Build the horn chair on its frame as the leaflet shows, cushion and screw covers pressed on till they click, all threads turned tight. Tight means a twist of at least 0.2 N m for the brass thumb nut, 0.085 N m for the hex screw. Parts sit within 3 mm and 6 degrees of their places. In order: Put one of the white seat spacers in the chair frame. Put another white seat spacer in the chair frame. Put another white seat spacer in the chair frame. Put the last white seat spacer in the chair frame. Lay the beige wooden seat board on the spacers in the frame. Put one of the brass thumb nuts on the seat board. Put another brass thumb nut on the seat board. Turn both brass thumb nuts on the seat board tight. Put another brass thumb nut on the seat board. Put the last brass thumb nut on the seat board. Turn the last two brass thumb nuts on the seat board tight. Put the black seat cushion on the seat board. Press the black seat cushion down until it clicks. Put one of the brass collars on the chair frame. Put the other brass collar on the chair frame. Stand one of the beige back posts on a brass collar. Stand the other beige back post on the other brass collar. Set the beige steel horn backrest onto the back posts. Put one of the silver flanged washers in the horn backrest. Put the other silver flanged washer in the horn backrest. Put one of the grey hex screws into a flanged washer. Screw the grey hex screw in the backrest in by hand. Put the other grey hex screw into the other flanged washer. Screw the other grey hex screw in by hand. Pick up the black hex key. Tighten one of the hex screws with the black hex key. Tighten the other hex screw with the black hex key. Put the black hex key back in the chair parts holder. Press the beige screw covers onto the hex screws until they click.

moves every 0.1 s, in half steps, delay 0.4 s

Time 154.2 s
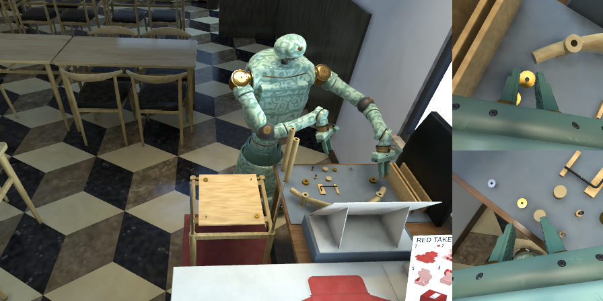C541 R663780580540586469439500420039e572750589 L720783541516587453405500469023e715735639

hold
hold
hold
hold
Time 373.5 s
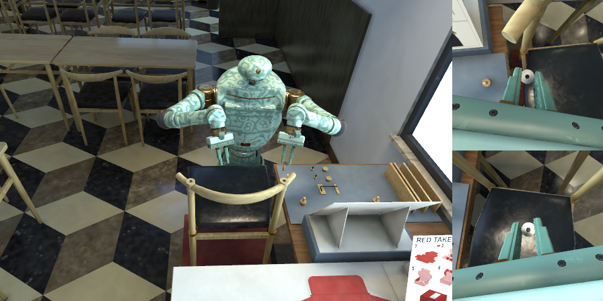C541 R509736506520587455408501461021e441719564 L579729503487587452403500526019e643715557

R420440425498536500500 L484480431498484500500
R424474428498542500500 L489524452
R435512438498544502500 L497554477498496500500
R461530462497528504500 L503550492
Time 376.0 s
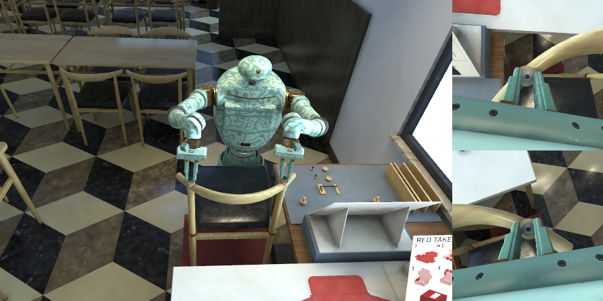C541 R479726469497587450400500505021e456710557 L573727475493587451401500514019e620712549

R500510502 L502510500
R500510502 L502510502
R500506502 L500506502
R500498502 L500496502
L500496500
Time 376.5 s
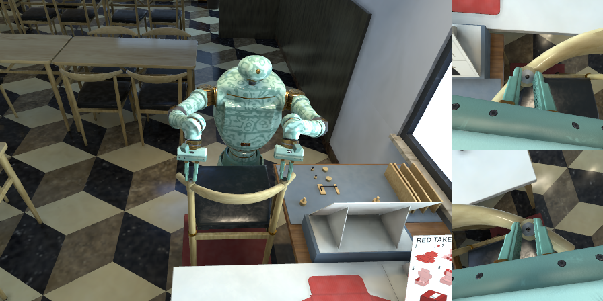C541 R479728469497587450400500505021e456711557 L573728475493587451401500514019e621713549

hold
L500498502
hold
hold
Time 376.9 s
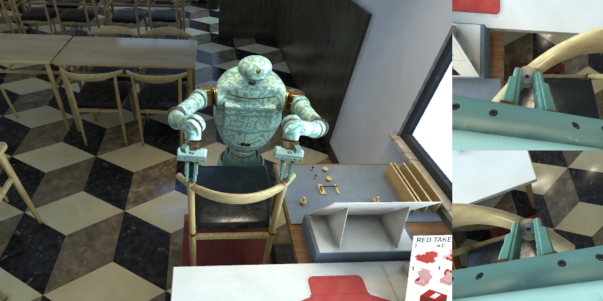C541 R479728469497587450400500505021e455711557 L573729475493587451401500514019e621714549

hold
L500502502
L500504502
L500498502
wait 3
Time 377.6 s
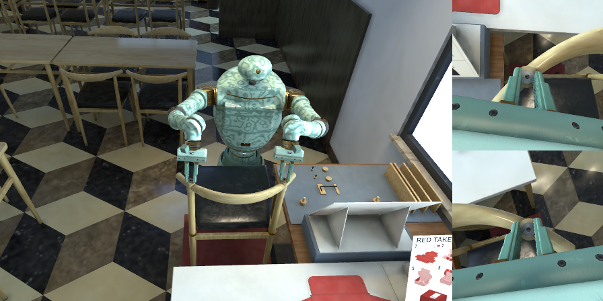C541 R479728469497587450400500505021e456711557 L573729475493587450401500514019e621714549

hold
hold
R500498502500500500512 L500498502500500500513
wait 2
R500478502 L500480502
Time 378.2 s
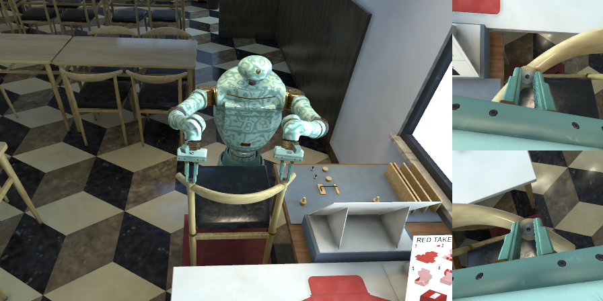C541 R479728469497587450400500505021e456711557 L573729475493587451401500514019e621714549

R502448502500500500493 L500448502
R521440519504502499500 L517434525498490500500
R553454548510506500500 L542442557498474500500
R577480568514508500500 L563464582500466502500
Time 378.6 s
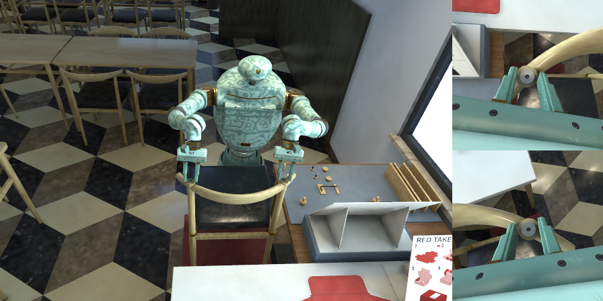C541 R479727469497587450400500505033e456711557 L573728475493587451401500514032e620713549

R590506576516506498500 L571490596502468500500
R592526576516504498500 L572508602502472500500
R591536578514504498500e504486503 L571516604502476500500
R589538578512504498500e508484501 L569520603504482499500
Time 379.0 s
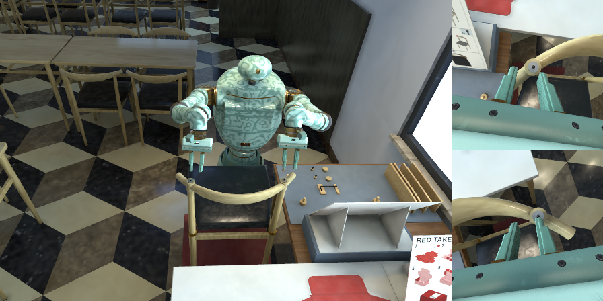C541 R489717478496589456400500509026e460704557 L580716485500586449400499498032e628705553

R589538578510502498500e512492498 L569522603504486499500
R577536566509502497500 L560522588504490501500
R561530550506502499500 L546518568504492501500
R538518532504500499500 L528512543
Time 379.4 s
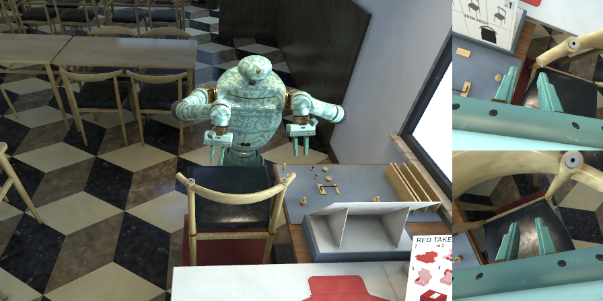C541 R508724494495593464401500512026e461702558 L595718507509586450402500481032e649701564

R514506516 L511506520
R501502504 L501502506
R498500500502500500500
hold
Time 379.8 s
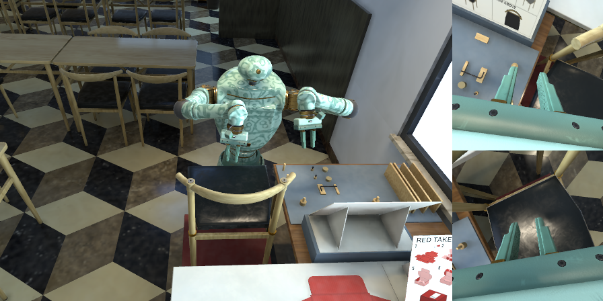C541 R521730505496595468401500513026e464701557 L606722521512586451403499476032e661701574

hold
B499503504
B498509516
B496517531
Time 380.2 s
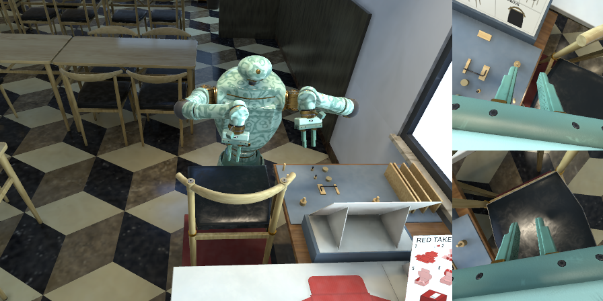C541 R522731505496595469401500513026e464701557 L606722522512587452403500476032e661701574

B494525546
B492532557
B490537565
B489538569
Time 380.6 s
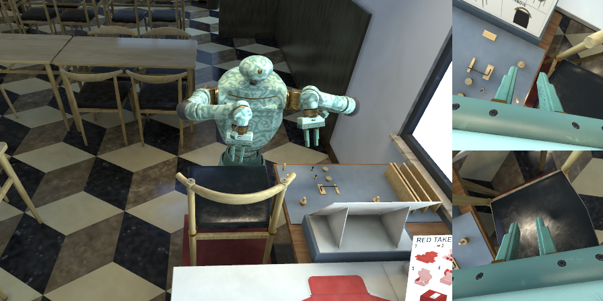C541 R532731505498595469400500508026e473701554 L616722525515587452404500471032e669701581

B489539571
B490537566
R498500502 B491533560
B493527549
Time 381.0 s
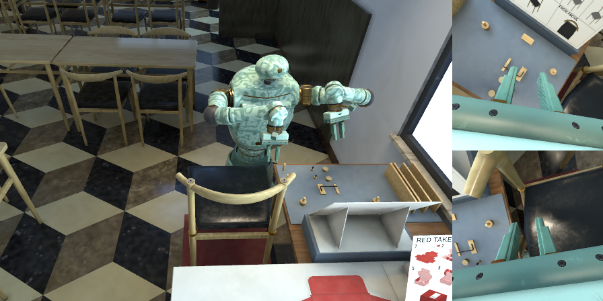C541 R577731509503595469401500489026e509701546 L655722545523587456412500453032e696701609

B496520535
B498511519
R496500497
hold
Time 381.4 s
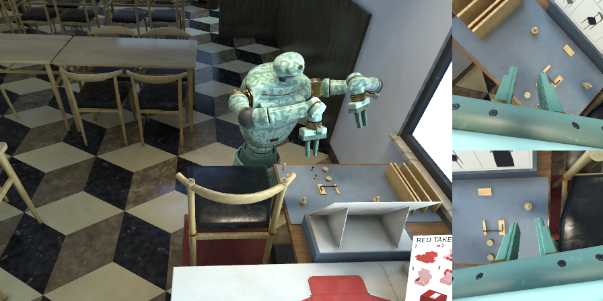C541 R616731521508595470404499472026e543701545 L687722570530587460421499438032e716701640

hold
hold
hold
hold
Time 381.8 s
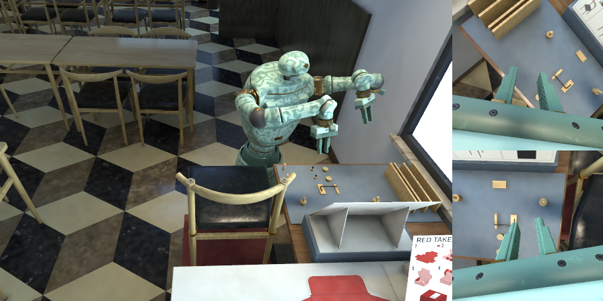C541 R623731523510595470405500469026e549701545 L691722575532587462423500436032e719701647

hold
hold
hold
R508520515
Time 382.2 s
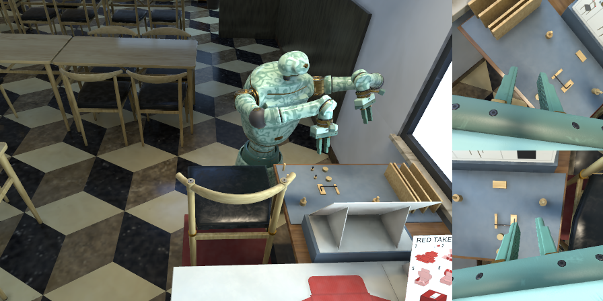C541 R623731523510595470405500469026e549701545 L692722575532587462423500436032e719701647

R515546533502500500500
R523568546506502501500
R528580555506502501500
R528588559508502503500
R527590561510504503500
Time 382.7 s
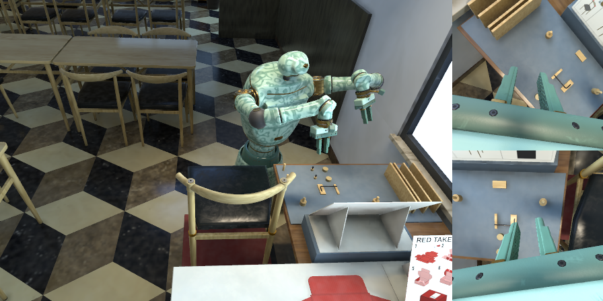C541 R624734526510595470405500469026e550703544 L692722575532587462423500436032e719701646

R528590559512504504500
R528592559516504504500
R526594556518504505500
R524594554518504503500
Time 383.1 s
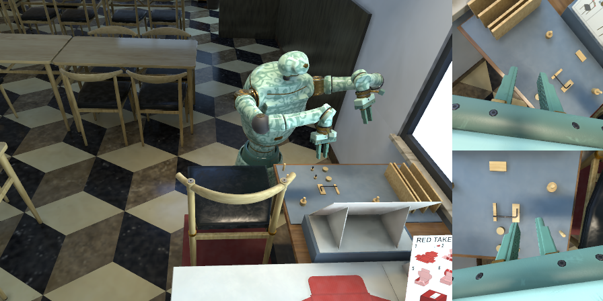C541 R630752537507597475404499470026e556711544 L692722575532587462423500436032e719701646

R521594552520504503500
R518590545521504505500
R511574532516502504500
R508556517508502501500
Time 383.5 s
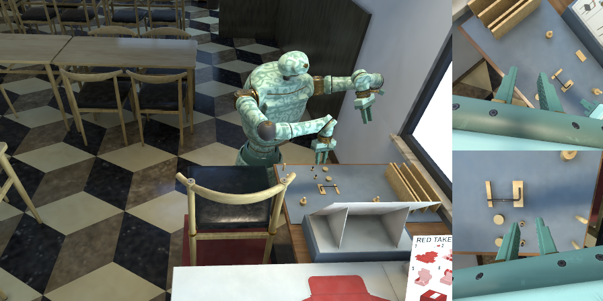C541 R636772549503599486404499474026e564723545 L692722575532587462423500436032e719701646

R503528509504500499500
R499508504
hold
hold
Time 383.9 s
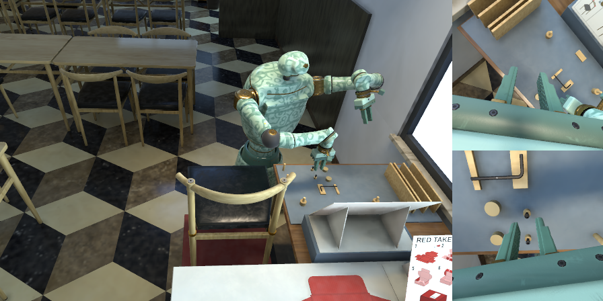C541 R640790558500600499403499476026e568734548 L692722575532587462423500436032e719701646

R498514498
R497530495
R497534495
R498528500
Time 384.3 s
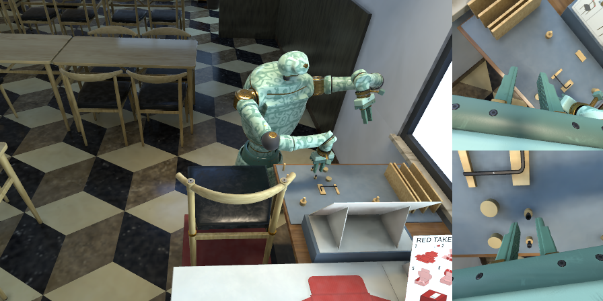C541 R640793558500600500403500476026e568735548 L692722575532587462423500436032e719701646

R500516502
R500504502498500500475
hold
R500498500500500500500
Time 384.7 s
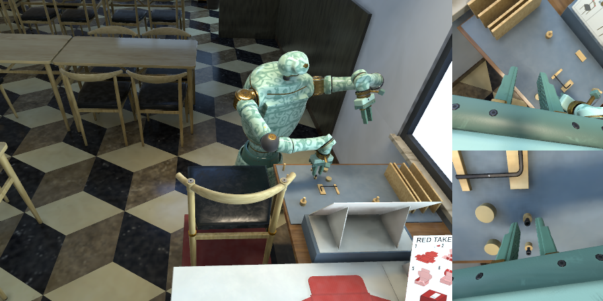C541 R639799557500600500403500476026e568740549 L692722575532587462423500436032e719701646

hold
R500494500
R500474500
R498450500
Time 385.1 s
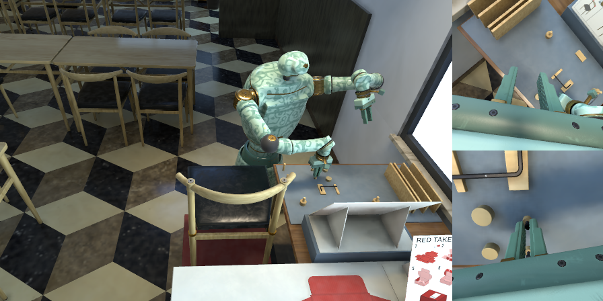C541 R640800558500600500403500476009e568740549 L692722575532587462423500436032e719701646

R488432498500504500500
R475424494500508500500
R448424482502520500500
R420428470502532502500
